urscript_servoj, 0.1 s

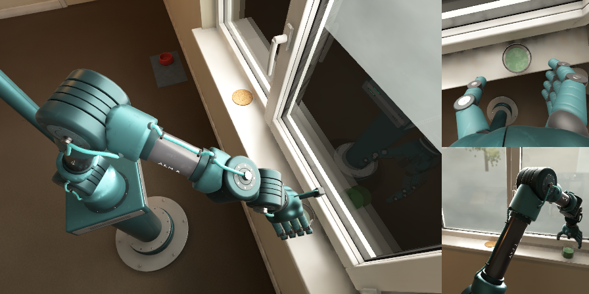R joints 36 27 97 -13 31 74, 595 -329 158, 44 -8 -89, -17 -99 0, 112, tips 0 -66 145, 35 64 147, 12 64 146, -12 64 146, -35 64 146. Camera 352 -447 851, 15 48 -86, 95 -32 -1
servoj([0.6208, 0.4699, 1.6885, -0.2306, 0.5491, 1.2868])
rq_move(29)
set_thumb([0.000, -0.066, 0.145])
set_index([0.035, 0.064, 0.147])
set_middle([0.012, 0.064, 0.146])
set_ring([-0.012, 0.064, 0.146])
set_little([-0.035, 0.064, 0.146])

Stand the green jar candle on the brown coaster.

servoj([0.6271, 0.4818, 1.6916, -0.2309, 0.5198, 1.2822])
set_thumb([0.000, -0.066, 0.144])
set_middle([0.012, 0.064, 0.147])
set_ring([-0.012, 0.064, 0.147])
set_little([-0.035, 0.064, 0.147])
